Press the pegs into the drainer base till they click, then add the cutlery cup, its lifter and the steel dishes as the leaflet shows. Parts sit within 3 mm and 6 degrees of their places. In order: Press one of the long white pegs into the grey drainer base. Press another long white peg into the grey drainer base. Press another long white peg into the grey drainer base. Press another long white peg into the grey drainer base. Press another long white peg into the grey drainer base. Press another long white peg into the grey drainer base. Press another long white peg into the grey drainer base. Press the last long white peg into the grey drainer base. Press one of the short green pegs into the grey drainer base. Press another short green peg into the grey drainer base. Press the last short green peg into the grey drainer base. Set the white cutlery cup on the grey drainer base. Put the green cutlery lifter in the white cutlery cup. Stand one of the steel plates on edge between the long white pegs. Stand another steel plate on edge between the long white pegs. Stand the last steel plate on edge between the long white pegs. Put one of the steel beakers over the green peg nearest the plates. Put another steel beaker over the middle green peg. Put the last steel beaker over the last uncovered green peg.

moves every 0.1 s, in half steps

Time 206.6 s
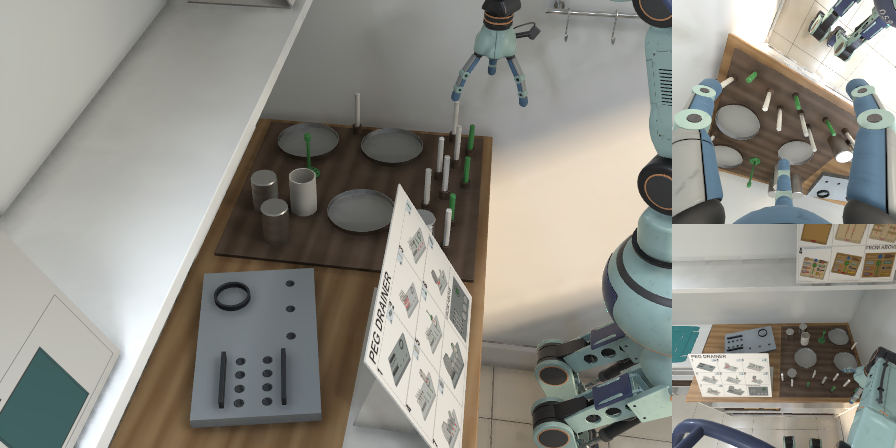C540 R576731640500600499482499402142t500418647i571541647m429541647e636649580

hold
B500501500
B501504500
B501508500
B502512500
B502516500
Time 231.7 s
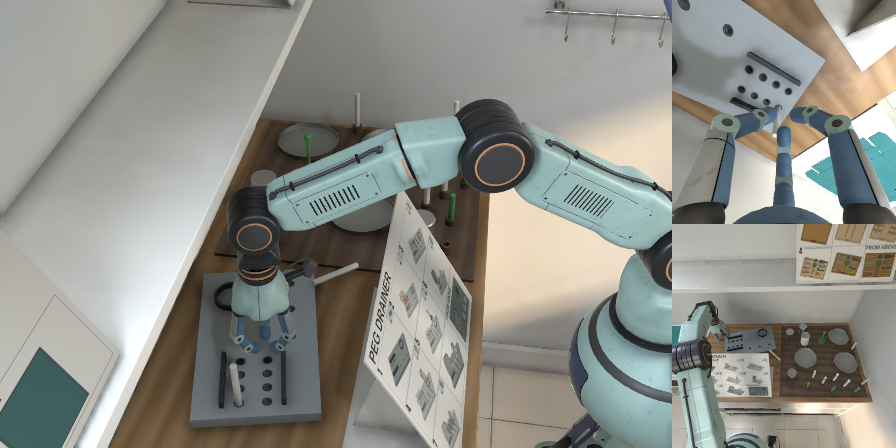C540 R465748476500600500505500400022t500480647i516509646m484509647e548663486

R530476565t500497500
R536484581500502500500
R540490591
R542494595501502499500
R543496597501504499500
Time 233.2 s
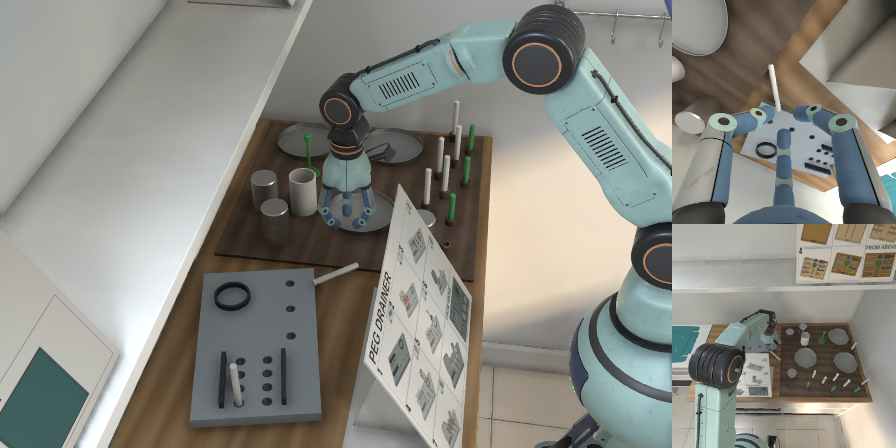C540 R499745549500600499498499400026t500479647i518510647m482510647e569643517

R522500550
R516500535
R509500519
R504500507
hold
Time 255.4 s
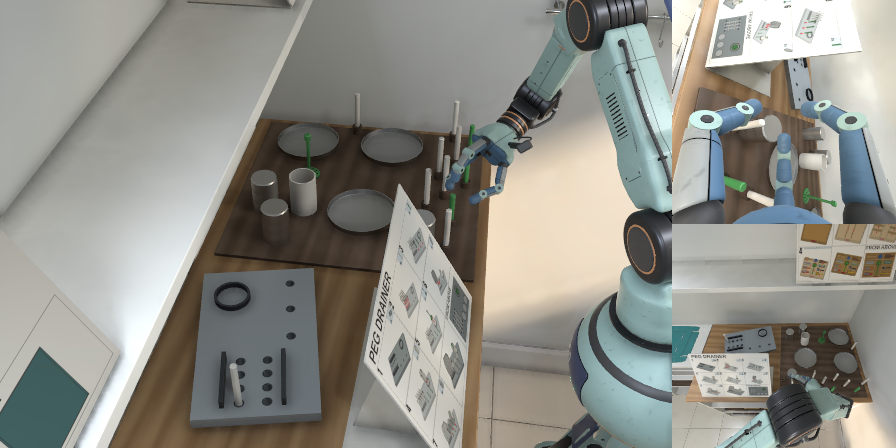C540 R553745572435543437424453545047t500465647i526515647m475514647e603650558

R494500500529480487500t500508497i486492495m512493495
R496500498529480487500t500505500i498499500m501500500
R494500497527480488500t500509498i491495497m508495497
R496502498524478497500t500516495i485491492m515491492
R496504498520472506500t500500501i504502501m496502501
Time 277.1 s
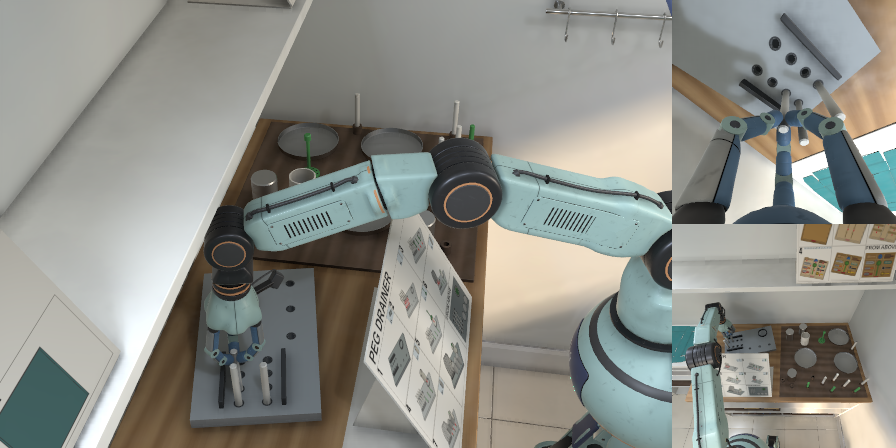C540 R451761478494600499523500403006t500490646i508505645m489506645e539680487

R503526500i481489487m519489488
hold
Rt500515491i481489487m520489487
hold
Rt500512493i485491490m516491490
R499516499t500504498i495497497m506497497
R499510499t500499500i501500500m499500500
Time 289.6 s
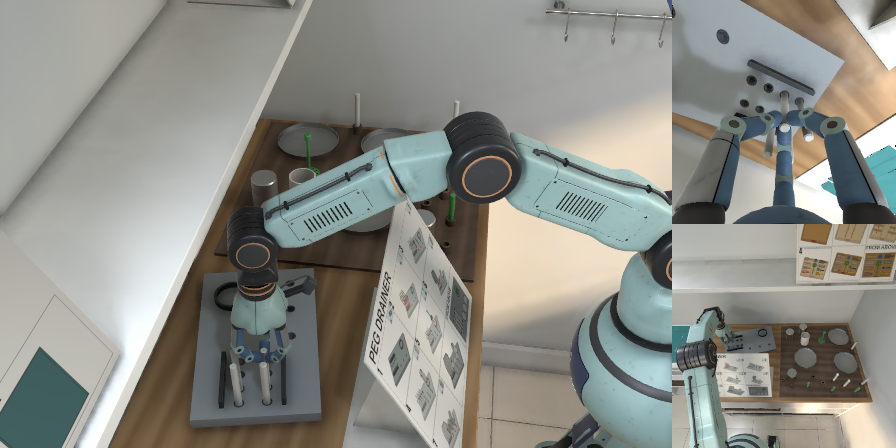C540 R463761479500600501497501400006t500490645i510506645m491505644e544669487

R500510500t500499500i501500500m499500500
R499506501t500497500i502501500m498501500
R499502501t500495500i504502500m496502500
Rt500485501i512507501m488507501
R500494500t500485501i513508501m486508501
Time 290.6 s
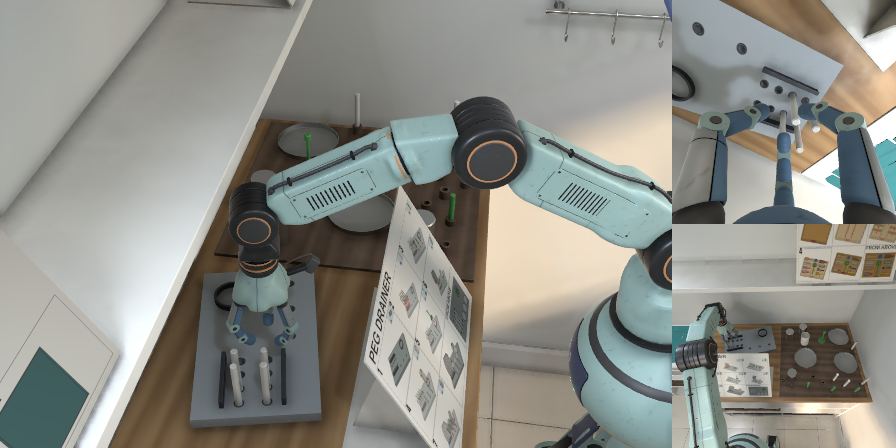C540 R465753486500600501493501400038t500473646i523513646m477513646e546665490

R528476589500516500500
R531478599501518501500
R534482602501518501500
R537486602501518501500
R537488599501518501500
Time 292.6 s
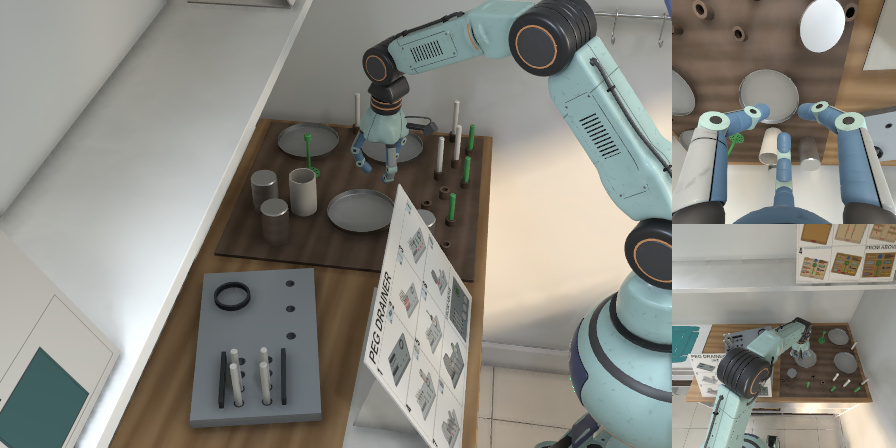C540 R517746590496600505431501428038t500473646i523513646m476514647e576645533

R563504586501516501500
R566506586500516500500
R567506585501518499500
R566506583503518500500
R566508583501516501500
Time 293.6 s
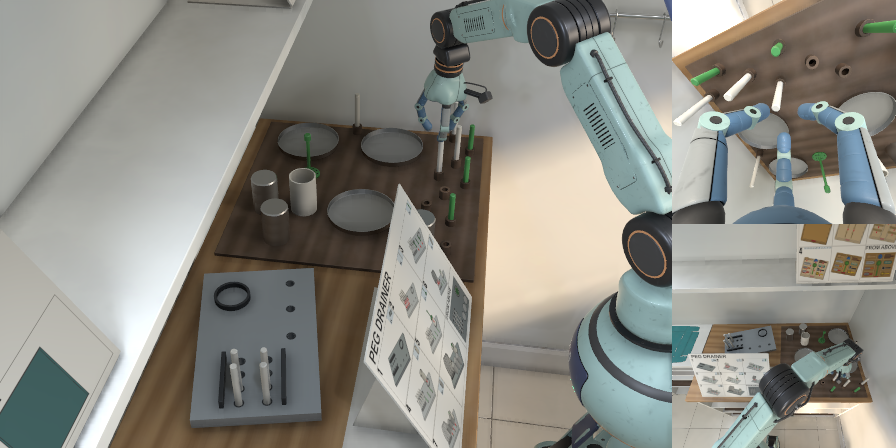C540 R550751632496600506413499450038t500473646i523513646m476513647e588655556

R516514520501504499500
R505510506501502499500
hold
R500500500
hold
R500502500t500505501i496498501m505497500
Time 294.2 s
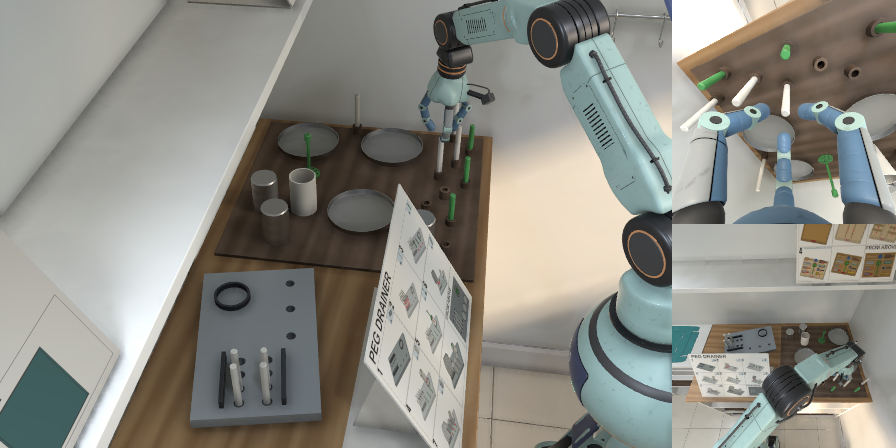C540 R551753634496600507413500451038t500473646i523513646m476514647e588656558

R499510499t500511501i491495501m510494500
R499520499t500511500i490494500m511494500
R499526499t500512500i489493500m511494500
R500524500t500508496i490494495m510494495
R500522500t500504500i496498500m504498500
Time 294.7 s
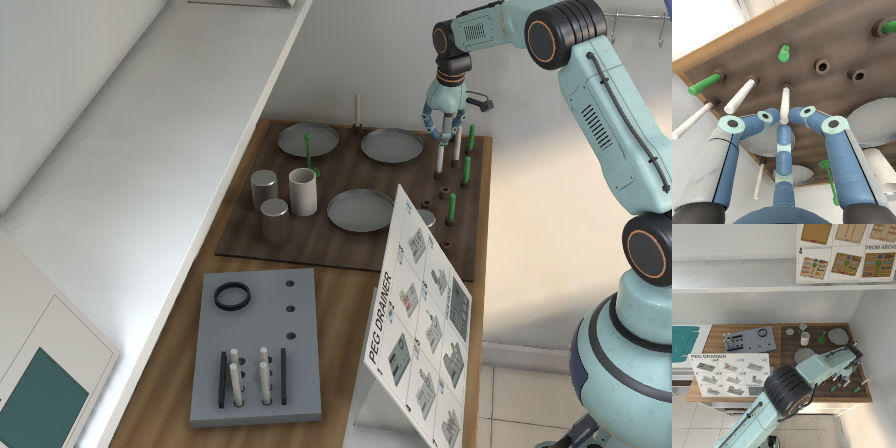C540 R551758634496600507413500451010t500487646i511506647m489506646e588658559

R500518500t500506497i492495495m509495495
R500514500t500513494i484491491m517491490
Rt500521487i475485481m526485480
Ri476486482
Rt500519489i477487484m524486482
Ri478488485
Rt500518490m523486483
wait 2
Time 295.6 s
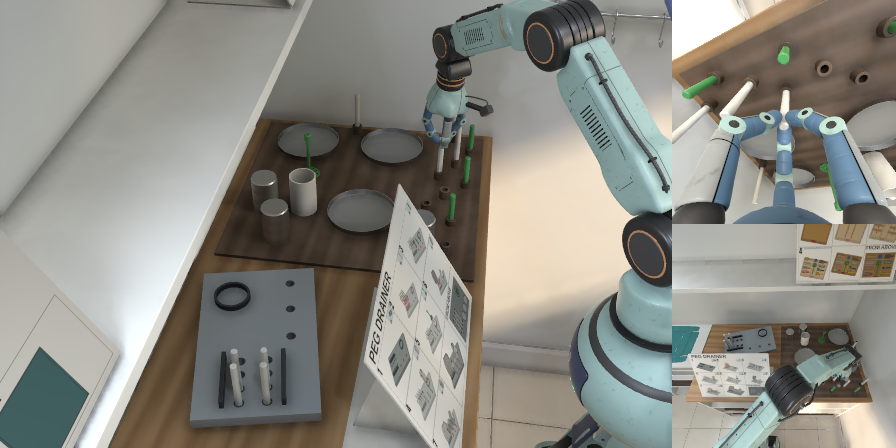C540 R551760634496600507413500451006t500489645i509505645m491506645e587659559

R500486500
R497468497t500517490i480488486m522486484
R489464485500496500500
R477472469500492500500i480489486m521486484
R461478446500486500500t500516491m521486485
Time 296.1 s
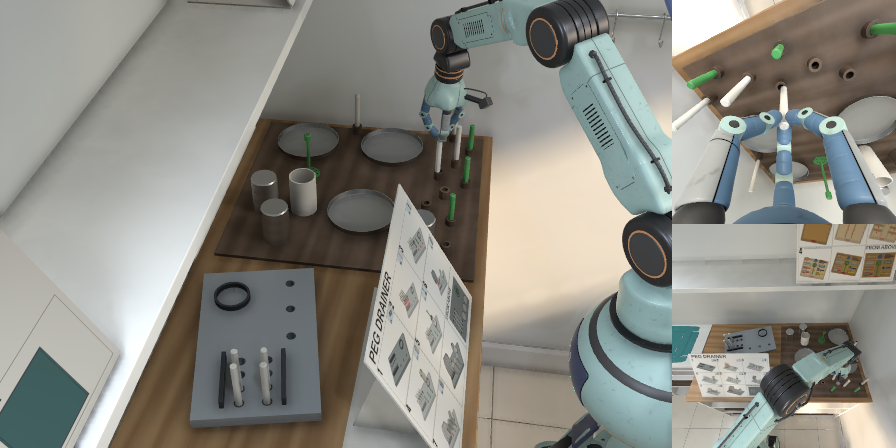C540 R549753630496600507414500449006t500489645i509505645m491506646e587655556

R452484430499480499500i480489487
R444484419499478499500
R440486414499478499500
R437488411497478500500
R438490413497478500500i481489487m520487485
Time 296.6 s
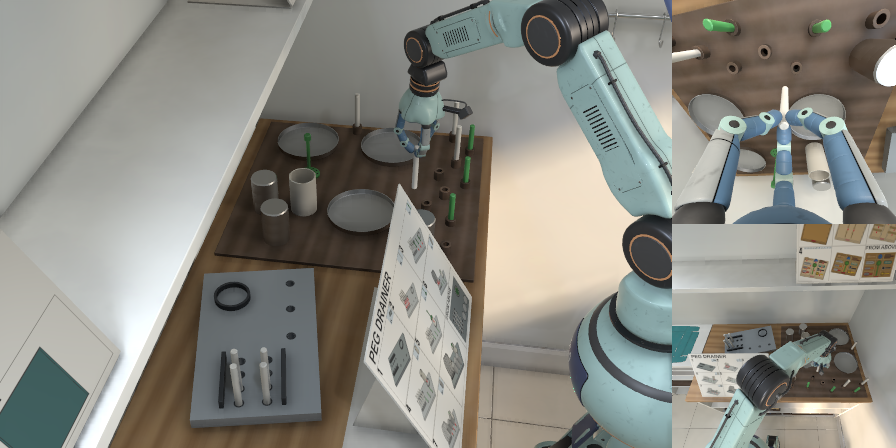C540 R533749609496600506426501433006t500489646i509505645m490506646e582647543

R437492411499476499500
R437494411499476499500t500515492i482490488m520487486
R438496413497478500500
R440496414497478500500
R438496413499478501500m519487486
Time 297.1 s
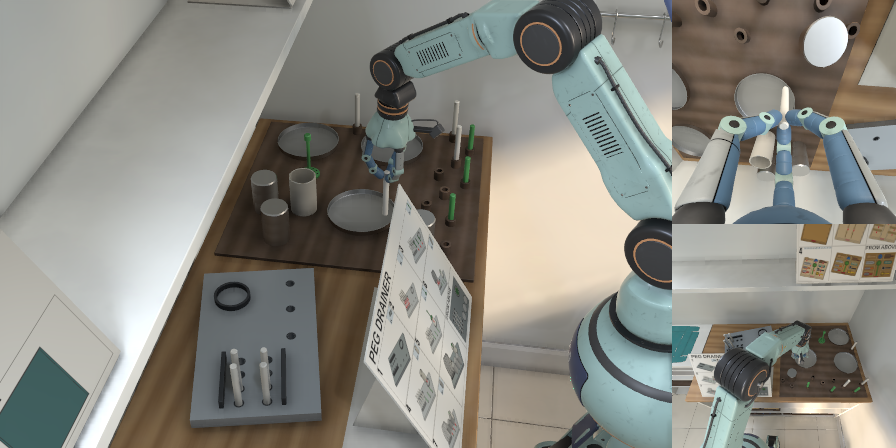C540 R516748584496600504443501418006t500489646i509505645m490505646e577644531

R437496411500478500500i483490489
R440498411499478499500m519488487
R438498410497476500500
R438498413497478500500
R438498410499478499500
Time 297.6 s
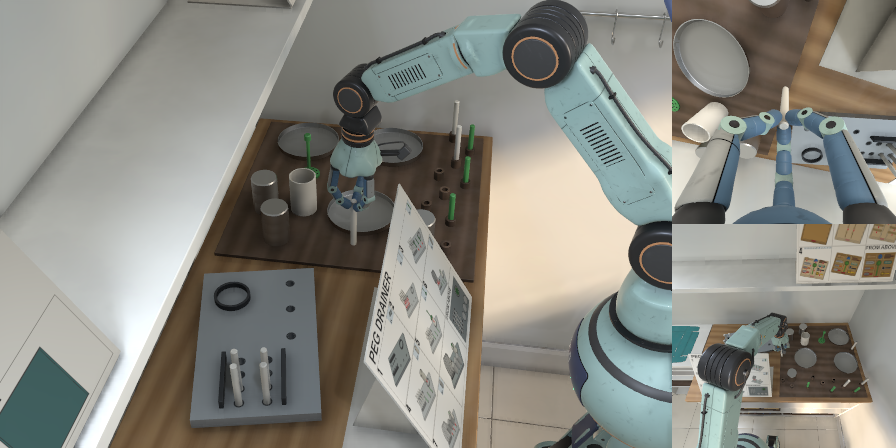C540 R500747560496600503461501408006t500489646i509505645m490505646e570644521

R438500410500478500500
R440500411499478501500
R440500411497478500500
R440500411499478501500
R438502410499476501500
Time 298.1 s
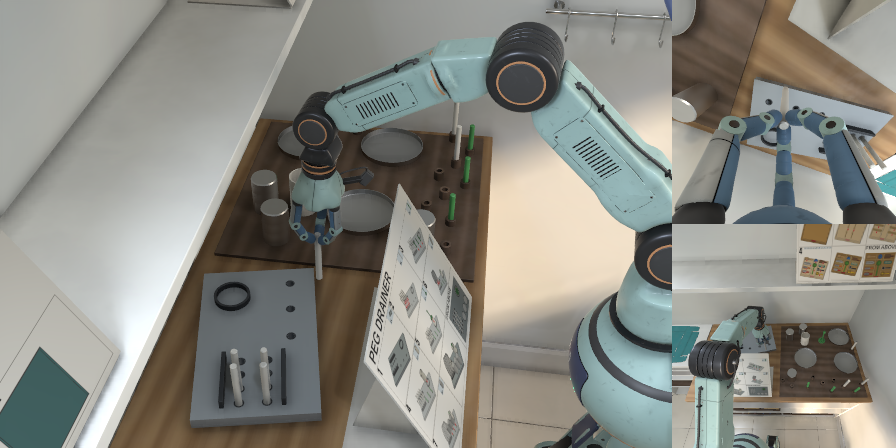C540 R483747535496600502482501402006t500489646i509505645m490505646e562649512

R440502411500478500500
R441504410500478500500
R441506410499478501500
R441506410499478501500
R441508410499478501500i484491490m518487488
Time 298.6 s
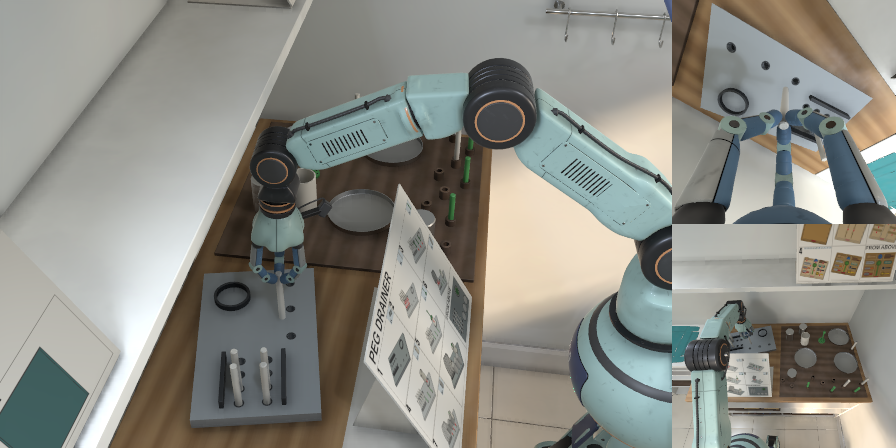C540 R466748510496600501503501400006t500489646i509505645m490505646e551658502

R441510413499478501500
R443512414499478501500
R451514426500482500500
R461514440500486500500t499514492m518488487
R476516462499490501500i485491490
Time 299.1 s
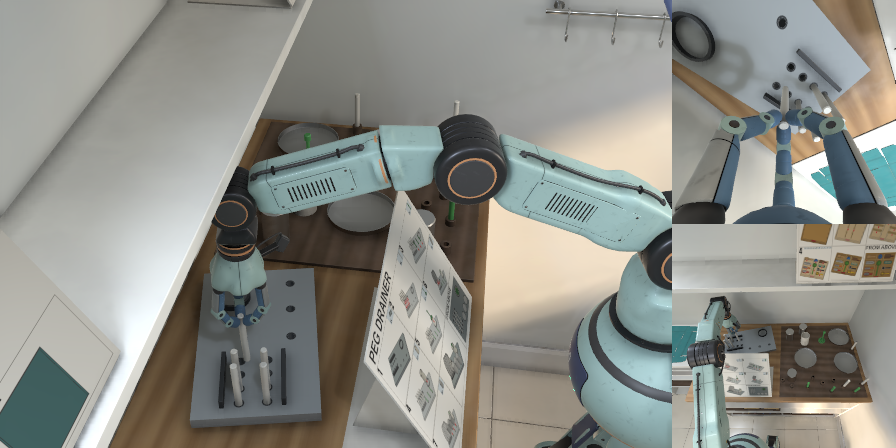C540 R452751488496600500521501402006t500489646i509505646m490505646e541675492

R487518482m517488488
R495512494499498501500
hold
hold
R500506500
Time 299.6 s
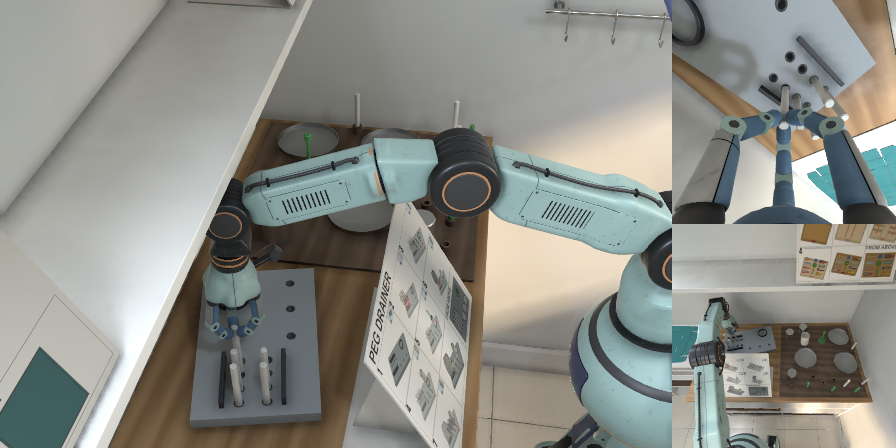C540 R451753486496600499524500403006t500489646i509505646m490505646e539678491

R500512497501500501500
R500514497
R499510499
R499510501
R500510500
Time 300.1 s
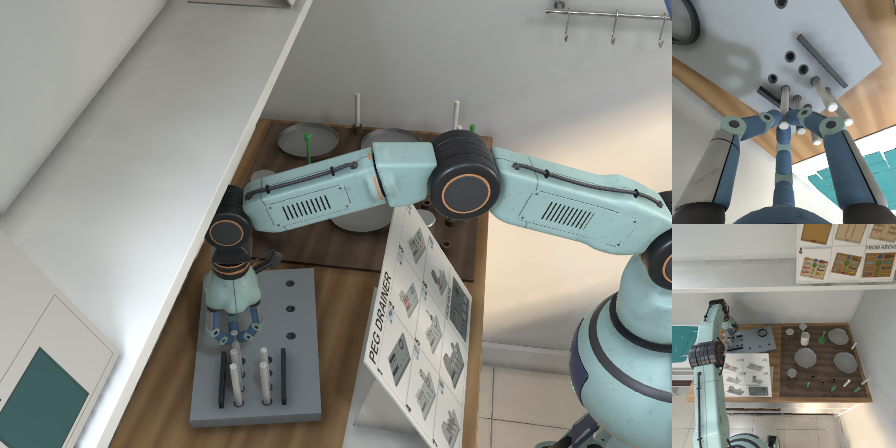C540 R451756486495600499524501403006t500489646i509505646m490505646e539679491

R500508500
hold
hold
hold
R500510500
R500518500
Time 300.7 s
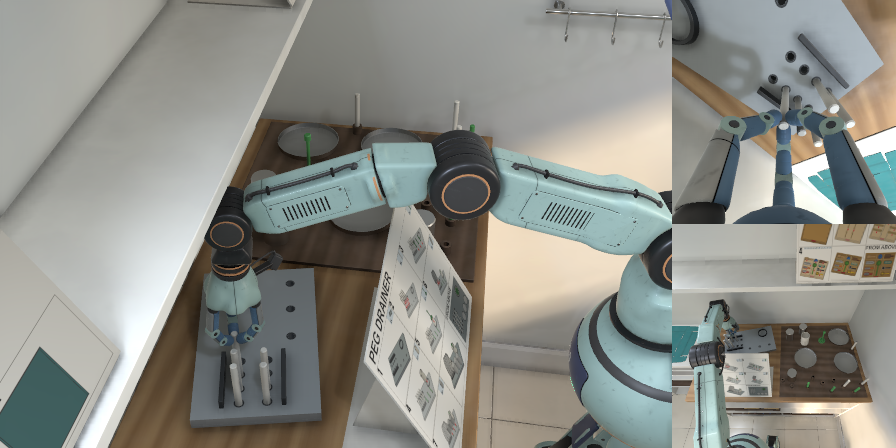C540 R450757486495600499524501403006t500489646i509505645m490505646e539679491

R500524500
R500524500t499514492m518488487
R501528501t499515492m519488487
R500528500t499516491i483491490m520487486
Ri480489486m521488485
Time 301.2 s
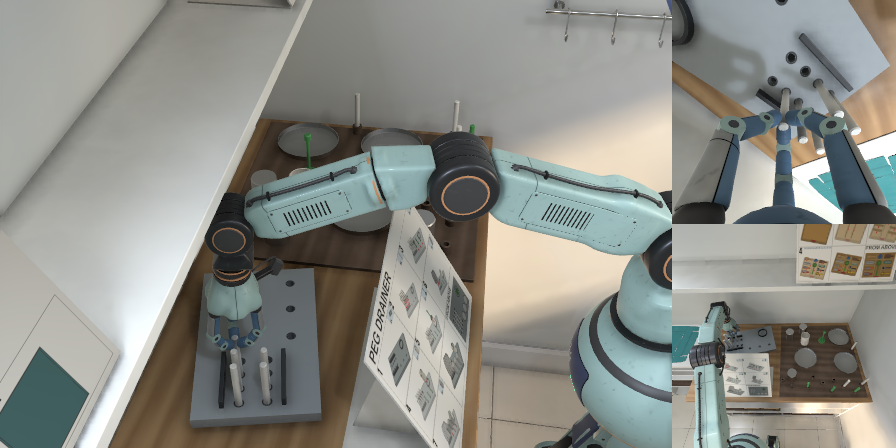C540 R450760486494600499524501403006t500489645i509505645m490505645e539680491

R501524499t500517490i479488485m522488484
Rm523487484
Rt500518489i478488484m523487483
R500522500t500514492i482490488m519489487
R500516500t500505498i494496497m507496497
R500510500t500499500i501500500m499500500
R500506500t500497500i503501500m498501500
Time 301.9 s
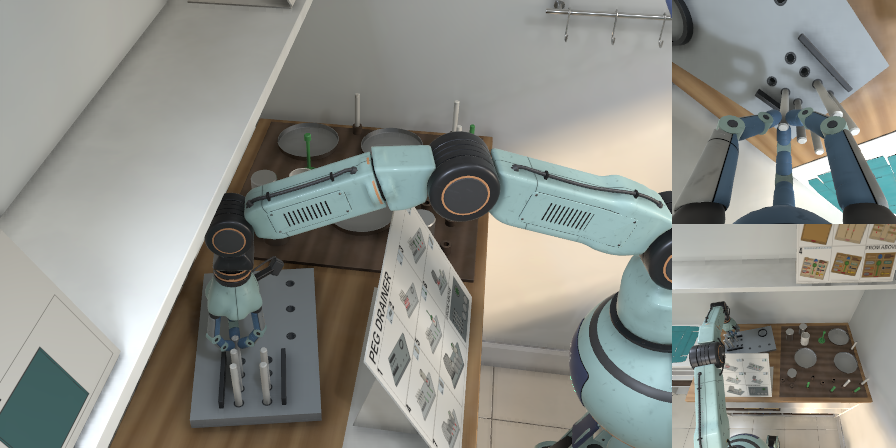C540 R451760486495600499524501403009t500487645i510505645m489506646e539680491

R500502500t500495500i504502500m496502500
Rt500486500i513508501m488507500
R500492500t500486501i513508502m487508501
R500480500t500490501i510506502m491506501
R501468504t500497501i504503501
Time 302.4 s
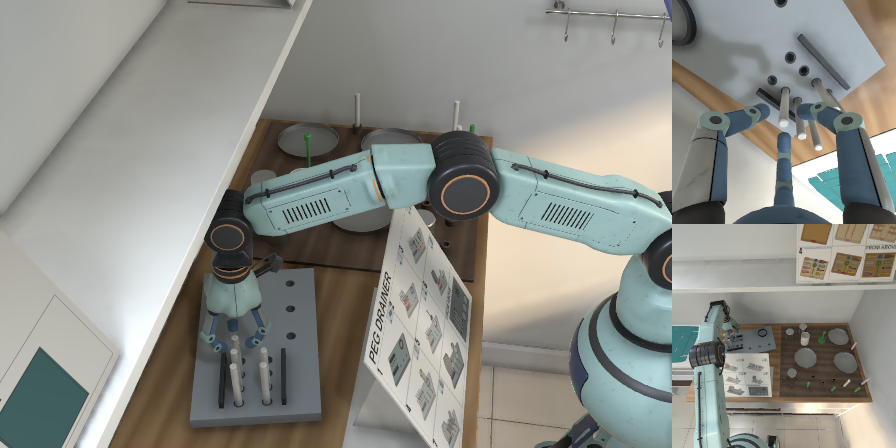C540 R451757486495600499524501403038t500473646i523513646m477514646e539679491

R513464520499502501500
R528466539499504501500
R541466563499506501500
R553470579499506501500
R557474586499508499500
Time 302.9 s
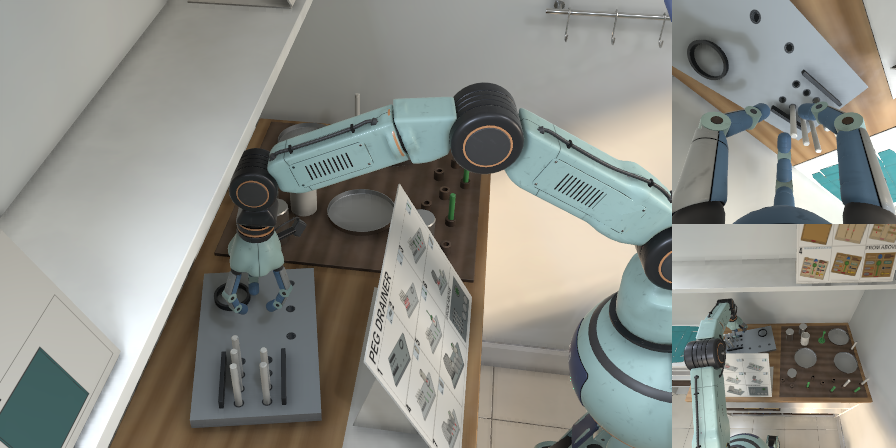C540 R461748501493600498519500402038t500473647i523514647m477514646e547664497

R560478589500508497500
R560484589500508497500
R562488590500508497500
R563492592500508497500
R560494589500508497500
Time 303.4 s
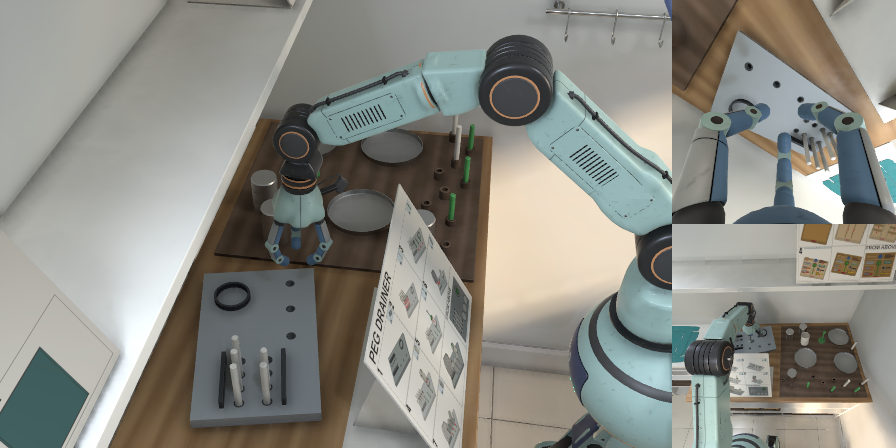C540 R478745526494600498511499401038t500473647i523514647m477514646e559651508

R562496590502508496500
R562498590502508496500
R562498590502508496500
R562500590502508496500
R563500592500508497500
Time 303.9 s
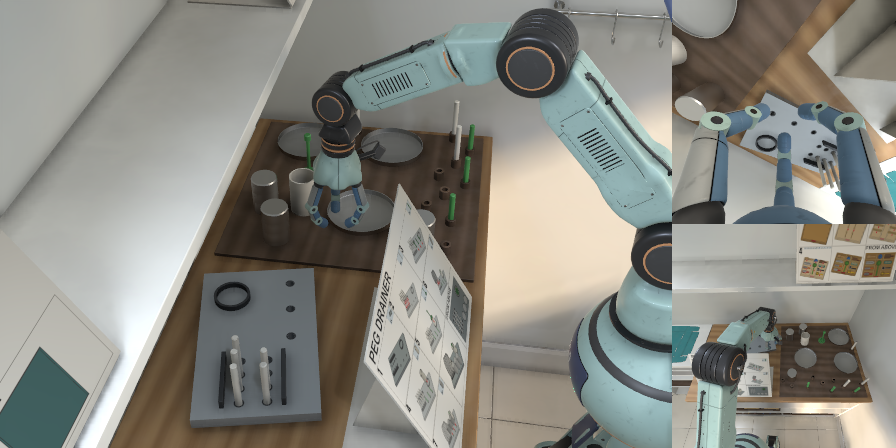C540 R495744551497600499504499400038t500473647i523514647m477514646e567645518

R563500589500508497500
R562500587501508499500
R563500589501508499500
R563500589501508499500
R563502589501508499500
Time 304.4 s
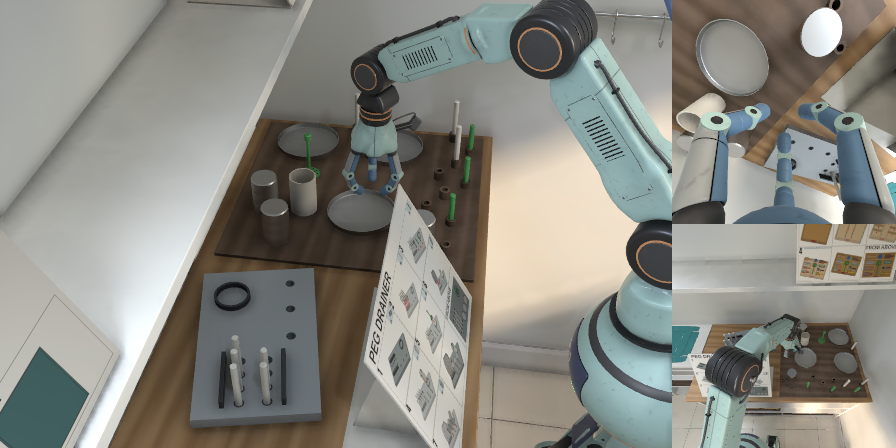C540 R512744575497600499496499400038t500473647i523514647m477514646e575643527

R563502589501508499500
R564502590501508499500
R563502589501508499500
R563502589501508499500
R562504587500508497500
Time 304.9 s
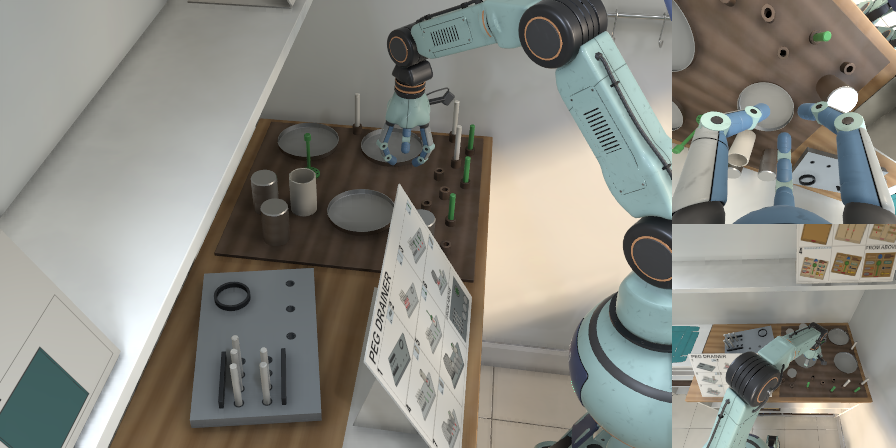C540 R530745600498600499488499401038t500473647i523514647m477514646e581645539

R563504586500508497500
R563506586501508499500
R563506589501508499500
R564510590501510499500
R562512587501510499500
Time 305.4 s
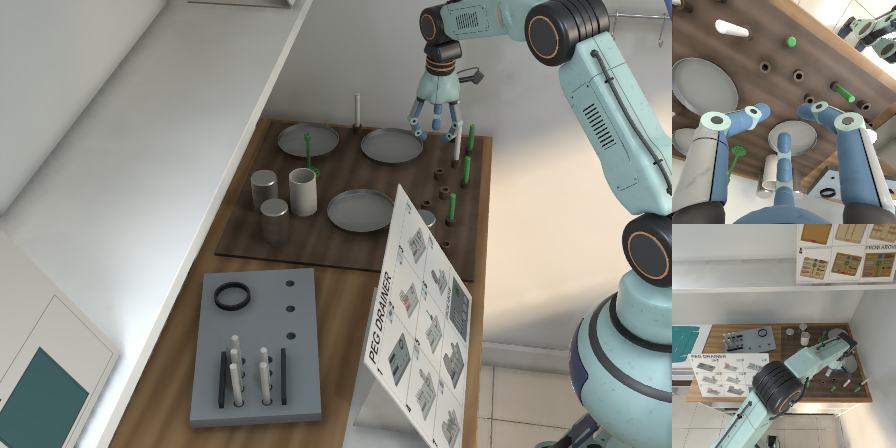C540 R547747625499600499480499402038t500473647i523514647m477514646e586652552

R560514586503508497500
R558516583503506497500
R552516571501506499500
R544514560501506499500
R530514541
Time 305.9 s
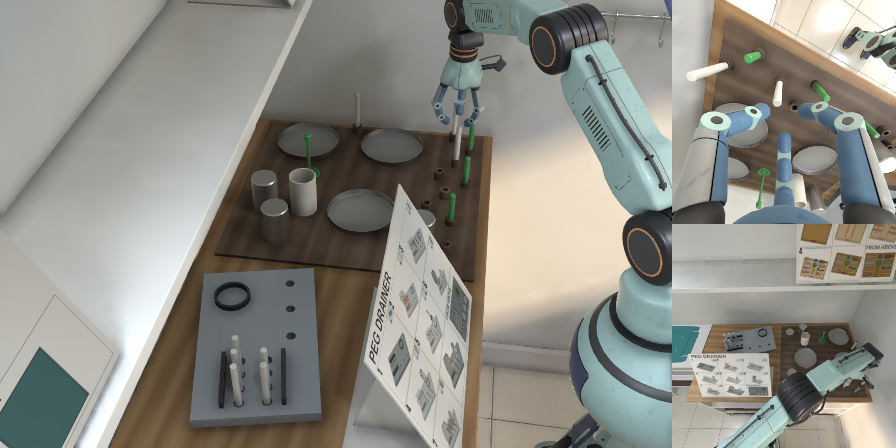C540 R561751644500600500474500403038t500473647i523514647m477514646e591664566

R515516522500502500500
R504510507
hold
R500500500
hold
R500502500t500506500i495497500m504497500
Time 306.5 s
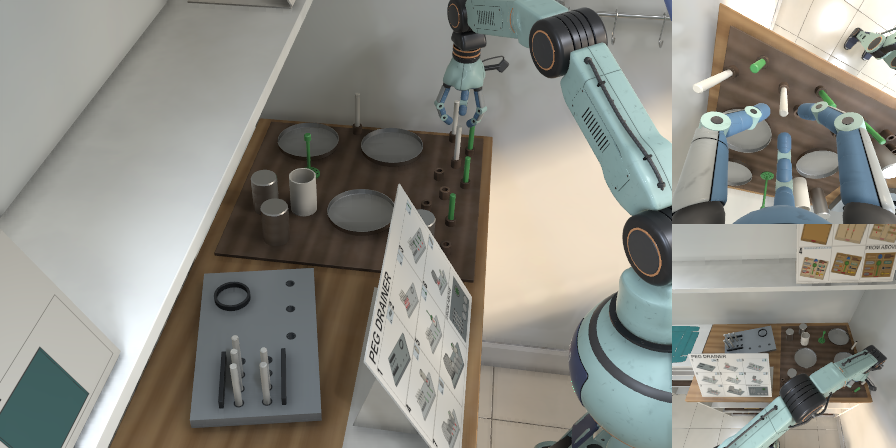C540 R562752646500600499474500404038t500473647i523514647m477514646e592667568

R500512500t500512500i490494500m510494500
R499522499t500512500i490494500
R497526500t500511500i490494500m510494500
R499524501t500505500i495497500m504497500
R500522500t500504500i496497500m504497500
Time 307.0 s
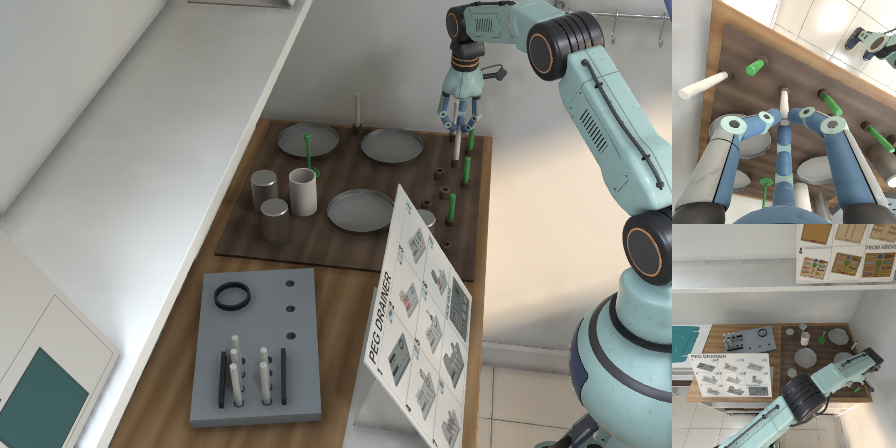C540 R562758646500600499474499404011t500488647i512507647m488507647e592669569

R500518500t500503499i496498498m503498498
R500510500t500507496i490494494m510495494
Rt500512493i485492490m515492490
Rt500511494i486492491m514493492
Rt500512494i484491490m516491491
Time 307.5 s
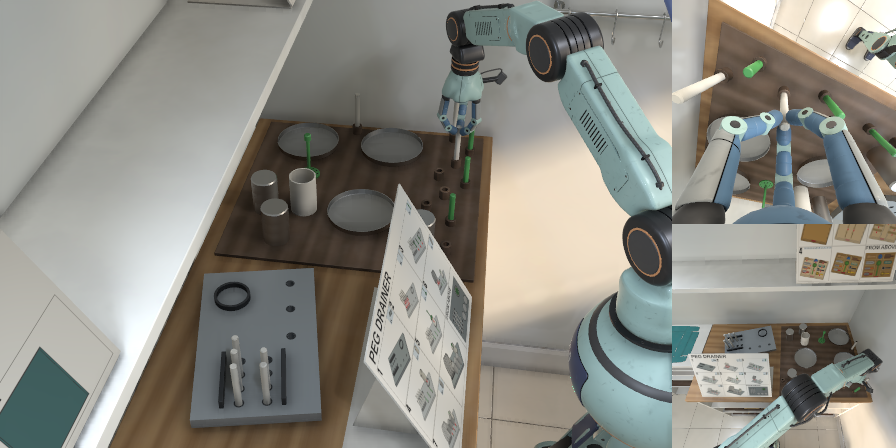C540 R562760646500600499474500404007t500490646i510505646m489506645e591670569

Rt500514492i482490488m518490488
Ri481490488m519490488
Rm518490488
Ri482490488
R500498500
R500484500
R499468499
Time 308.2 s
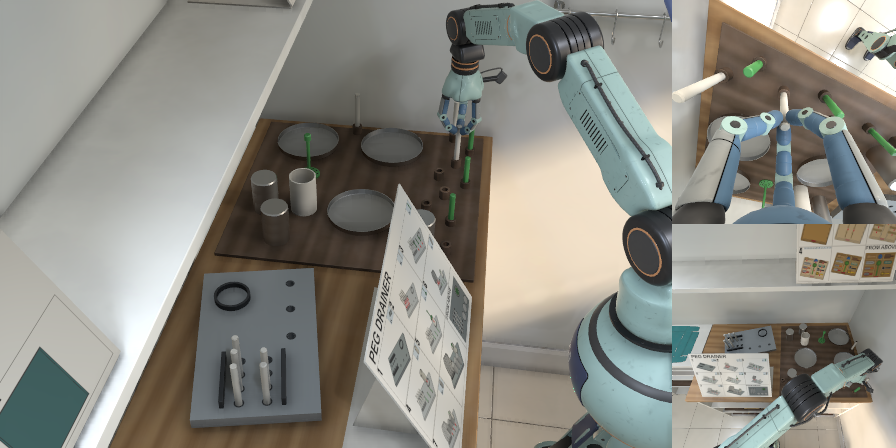C540 R562758646500600499474500404006t500490645i510505646m490506645e592669569

R489464485
R479470468500496500500
R464478449500494500500
R452480430500492500500
R445482420500492500500
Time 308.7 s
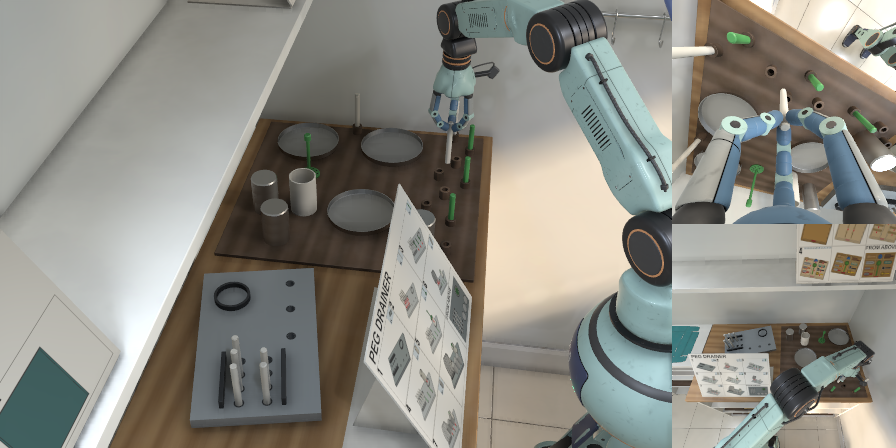C540 R554751635500600500478500403006t500490645i510505646m490506645e589660561

R441484416499492501500
R440486411499490501500
R440486411500490500500
R438488410500490500500
R438490413499490501500
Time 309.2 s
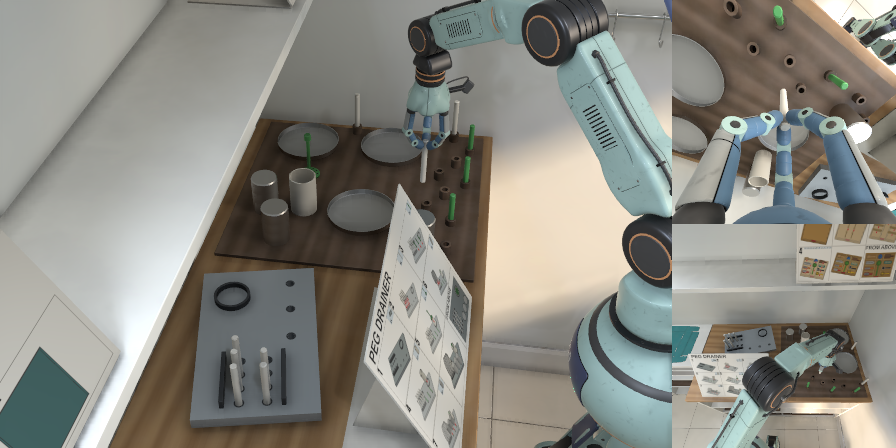C540 R538747611500600501486501401006t500490645i510505646m490506645e583649546

R438492413499490501500
R441494413499490501500
R441494413499490501500
R440494411499490501500
R441494413499492501500
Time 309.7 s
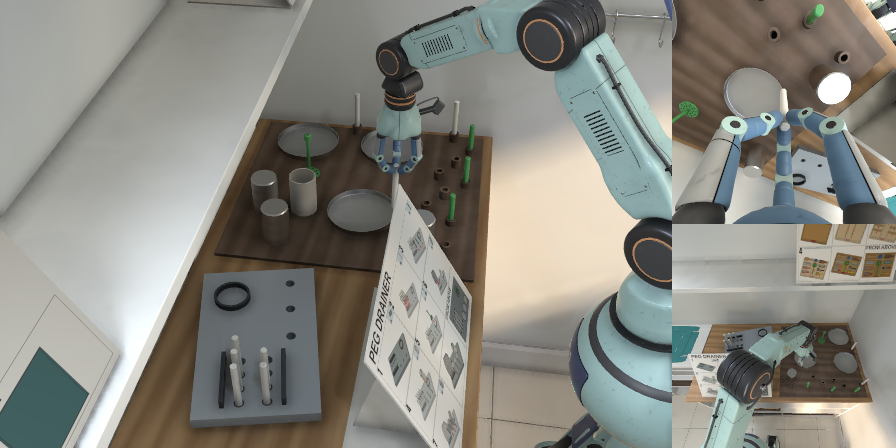C540 R521745587499600501496501400006t500490645i510505646m490506645e578644533

R441494413499492501500i481490487m519490488
R441496410499490501500
R441496410499490501500
R440496411499490501500
R441496413499490501500
